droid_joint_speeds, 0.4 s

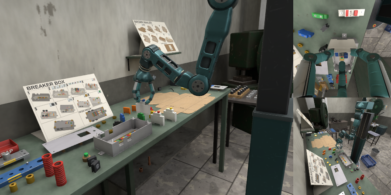R joints -11 8 122 -14 -97 -139, 440 80 159, 1 25 -97, -85 51 12, 38, tips 0 -31 152, 28 16 152, -15 9 148. Torso joints 811. Base. Camera -153 810 433, 58 -77 -27, -80 -59 -6

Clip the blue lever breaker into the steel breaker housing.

[-0.50, 0.17, -0.15, -0.27, -0.14, 0.43, 0.84, 0.000, 0.000, 0.000, 0.000, 0.000, 0.000, 0.000, 0.000, 0.000, 0.000, 0.000, 0.000, 0.000]
